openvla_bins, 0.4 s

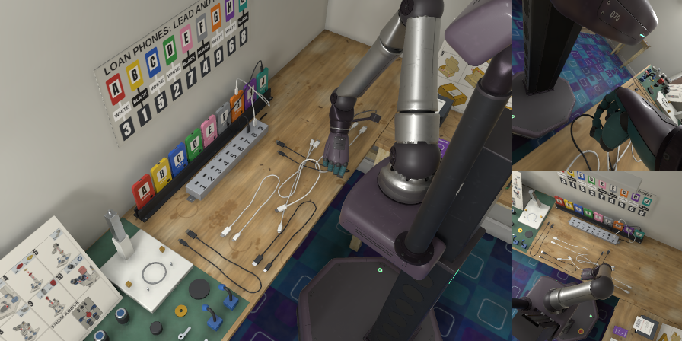R 260 8 1450, -1 65 76, -13 75 -64, 0, tips 18 39 107, 19 51 108, 7 45 63, -10 43 56, -22 42 51. Base. Camera 1168, 0 -65 -76

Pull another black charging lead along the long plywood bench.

125 89 89 128 128 128 0 128 128 128 128 128 128 128 128 128 128 128 128 128 128 128 128 128 128
